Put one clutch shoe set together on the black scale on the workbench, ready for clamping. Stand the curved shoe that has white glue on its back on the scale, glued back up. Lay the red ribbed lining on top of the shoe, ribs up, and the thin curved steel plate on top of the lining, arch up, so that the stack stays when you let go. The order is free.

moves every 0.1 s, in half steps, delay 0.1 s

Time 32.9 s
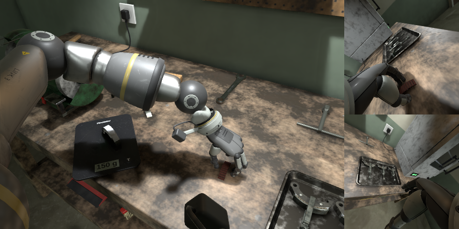C539 R529570260500600500598500520081t513490603i518589604m503590605r489590602l476588586e535522181 L526621346500600500411500546030t513482604i520439605m506439605r492466555l482467550e433551363

hold
L500498500t500497500i500503500m500503500
L500494500t500495500i500504500m500504500
Li500504500m500505500
Lt500496500i500504500m500505500
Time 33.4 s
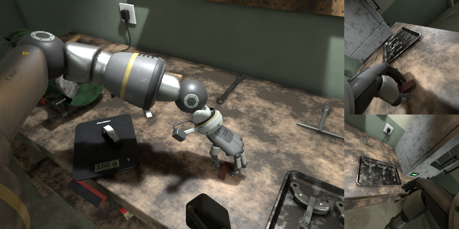C539 R529571260500600500598500520081t513490603i518589604m503590605r489590602l476588586e535522181 L526621346500600500411500546022t513478604i520443605m506443605r492466555l482467550e433551363

Lt500496500i500504500m500505500
Lt500496500i500504500m500505500
Lt500496500i500504500m500505500
Lt500498500i500504500m499500500
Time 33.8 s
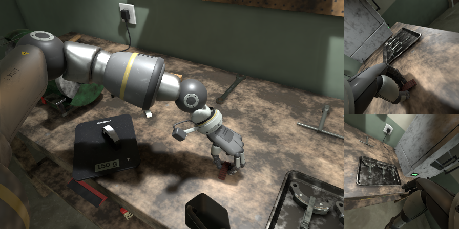C539 R529570260500600500598500520081t513490603i518589604m503590605r489590602l476588586e535522181 L526621346500600500411500546014t513475605i520447605m506448605r492466555l482467550e433551363

Lt500501500i500504500m500499500
Lt500496499i500501500m500502499
L500496500t500494498m500504499r500500498l500500499
L500478500502496501500l500500498
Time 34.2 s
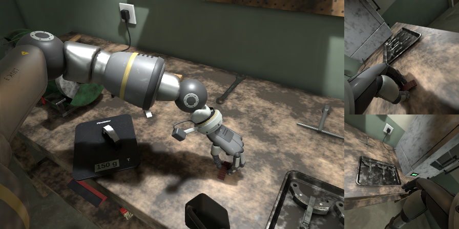C539 R529570260500600500598500520081t513490603i518589604m503590605r489590602l476588586e535522181 L526620346500600500411500546014t513475605i520449606m505449605r492466555l482467550e433551363

L500454500502492501500t500495499r500500498
L496428500501484498500i499502499r500500498l500499498
L487414503503474499500
L459422515503466499500
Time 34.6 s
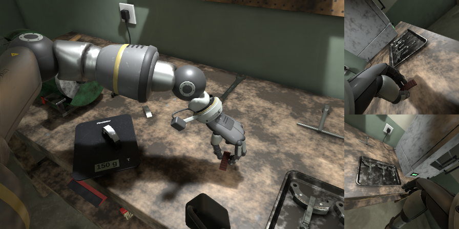C539 R529570260500600500598500520081t513490603i518589604m503590605r489590602l476588586e535522181 L525606347500600501406500535013t513474605i519448605m505449605r492466552l482467547e427553362

L429444527503464499500e410544483
L409468536503462499500e400550473
L405486536504462500500e401548460
L405496534504464500500e408546455
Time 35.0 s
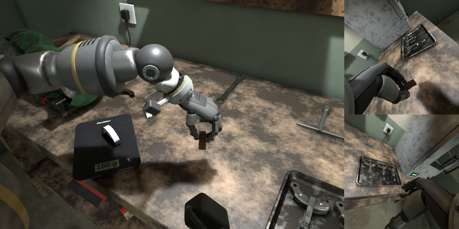C539 R529571260500600500598500520081t513490603i518589604m503590605r489590602l476588586e535522181 L507598353501600504400500507013t513474605i519448605m505449605r492466552l482466547e406563356

L407498535504464502500
L407500535504462502500
L409500536504462502500
L407500535504464502500
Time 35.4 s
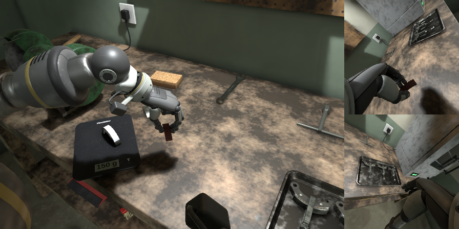C539 R529570260500600500598500520081t513490603i518589604m503590605r489590602l476588586e535522181 L487598360499600507402500479013t513474605i519448605m505449605r492466552l482466547e389571344

L407502535504464502500
L405502536504462502500e436512435
L404502537504462502500e443510434
L404506537503464504500e449510435
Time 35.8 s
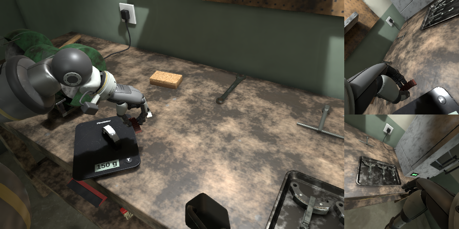C539 R529570260500600500598500520081t513490603i518589604m503590605r489590602l476588586e535522181 L466598368496600508412500453013t513474605i519448605m505449605r492466552l482466547e375575330

L413512533503468504500
L440522522504476502500
L471530510502484501500
L494528504502492501500
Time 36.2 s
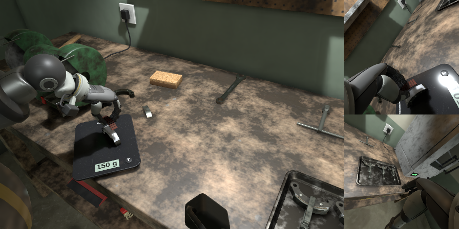C539 R528570260500600500598500520081t513490603i518589604m503590605r489590602l476588586e535523181 L452602373493599509422500437013t513474605i519448605m505449605r492466552l482466547e369578319

L501520503
L500510500
hold
hold
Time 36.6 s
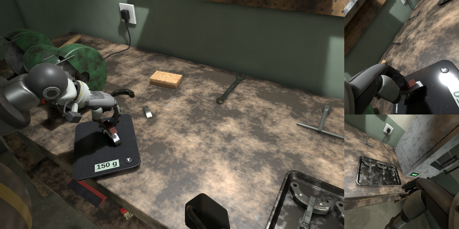C539 R529570260500600500598500520081t513490603i518589604m503590605r489590602l476588586e535523181 L452605373492599509423500437013t513474605i519448605m505449605r492466552l482466547e369579319

hold
L501510498499498502500
L499520497501498503500
L498520499502498501500
L500514500
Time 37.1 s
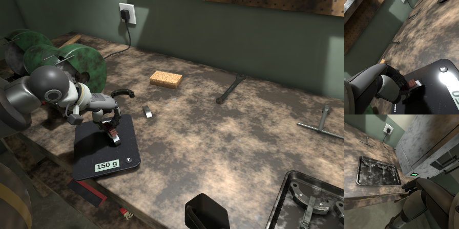C539 R529570260500600500598500520081t513490603i518589604m503590605r489590602l476588586e535523181 L452608373491599510423499436013t513474605i519448605m505449605r492466552l482466547e369580318

L500508500
L498508499
hold
hold
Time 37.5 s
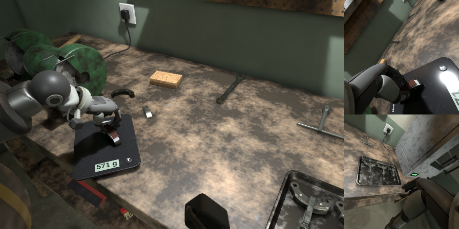C539 R529570260500600500598500520081t513490603i518589604m503590605r489590602l476588586e535523181 L452609373492599510424500436013t513474605i519448605m505450604r492466552l482466547e369580318

L498504499
L498502499
hold
hold
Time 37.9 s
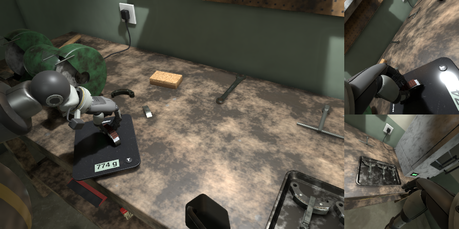C539 R529571260500600500598500520081t513490603i518589604m503590605r489590602l476588586e535523181 L452609373492599510424500435013t513474605i519448605m505449605r492466552l482466547e369580318

Lt500498500i500501500m500501500
Lt500501500i500501500m500501500
Li500499500m500499500
hold
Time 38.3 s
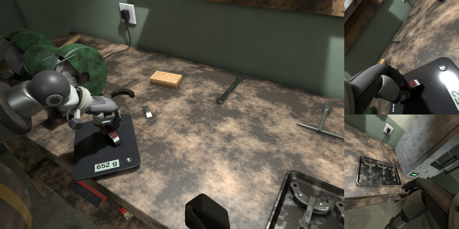C539 R529570260500600500598500520081t513490603i518589604m503590605r489590602l476588586e535523181 L452609373492599510424500435014t513476605i519448605m505449605r492466552l482466547e369580318

Lt500501500i500498500m500498500
Li500498500m500498500
Lt500505500i500495500m500494500
Lt500506500i500493500m500492500r500500502l500500501
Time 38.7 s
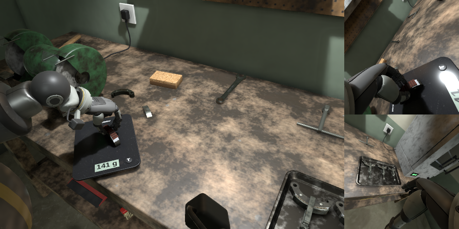C539 R529570260500600500598500520081t513490603i518589604m503590605r489590602l476588586e535523181 L452609373491599510424500435018t513477605i519446605m505447605r492466552l482466547e369580318

Ll500501502
hold
Lr500500502l500500501
Ll501500501
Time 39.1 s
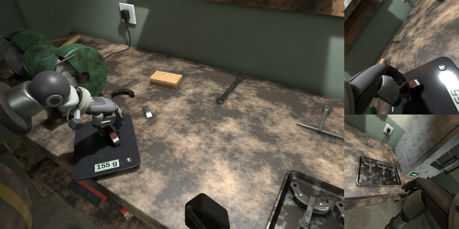C539 R529570260500600500598500520081t513490603i518589604m503590605r489590602l476588586e535523181 L452609373491599510424500435030t513482605i519439605m505440605r492466554l482467549e369580318

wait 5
L500502500
L500490500
L500466500500502500500
L512456517502508501500
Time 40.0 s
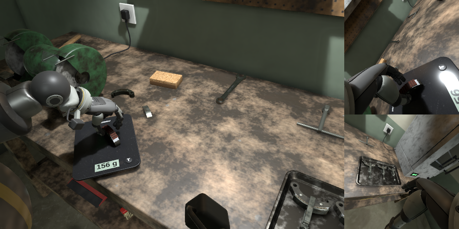C539 R529570260500600500598500520081t513490603i518589604m503590605r489590602l476588586e535523181 L452607373491599510424500436030t513482605i519439605m505439605r492466555l482467550e369579318

L533464545505514504500
L551478569505518504500
L560490583507522504500
L562498586507524504500
